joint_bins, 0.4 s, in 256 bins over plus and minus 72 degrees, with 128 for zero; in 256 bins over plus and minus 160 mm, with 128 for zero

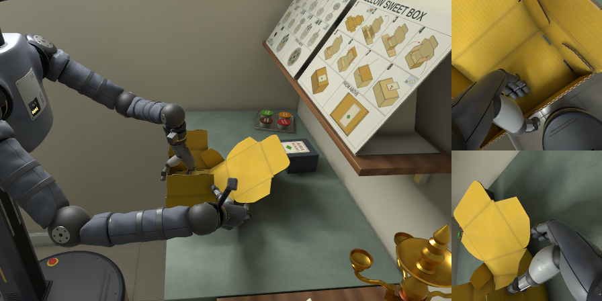R joints 37 21 -4 63 72 -72 45, 665 -203 75, -2 97 -23, 83 -12 -55, 96, tips 15 -11 123, 21 106 124, 4 106 125, -13 107 121, -28 104 102. L joints 53 4 -58 80 45 -96 56, 500 -62 32, -50 -9 -86, -87 11 49, 51, tips 15 -13 124, 21 -80 125, 4 -79 125, -12 -80 121, -28 -83 110. Torso joints 722. Base. Camera 534 -965 717, 12 84 -53, 99 -12 4

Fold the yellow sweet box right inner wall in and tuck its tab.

142 124 129 96 143 111 97 255 128 129 128 128 128 128 128 128 128 128 128 128 128 128 128 128 128 128 128 128 128 128 144 128 128 128 128 128 128 128 126 128 128 128 128 128 128 128 128 128 128 128
